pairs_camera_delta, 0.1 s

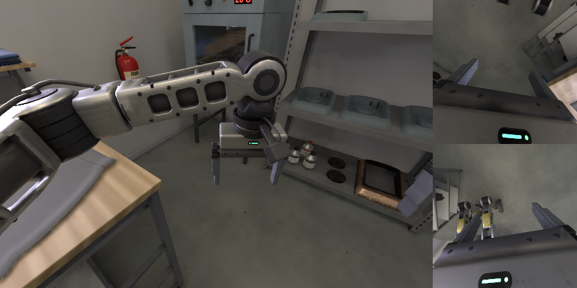R 330 88 254, 0 81 58, 100 0 0, 110. L 62 71 384, 0 82 58, -100 0 0, 110. Base. Head 0 35. Camera 1197, 0 -81 -58

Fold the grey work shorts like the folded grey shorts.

R: position x=+0 y=+0 z=-2 rotation rx=+0.2 ry=+0.0 rz=+0.0 | L: position x=+0 y=+0 z=-2 rotation rx=+0.2 ry=+0.0 rz=+0.0 | base forward=-1 left=+0 turn_left=+0.5 | head pan=-0.2 tilt=+0.0
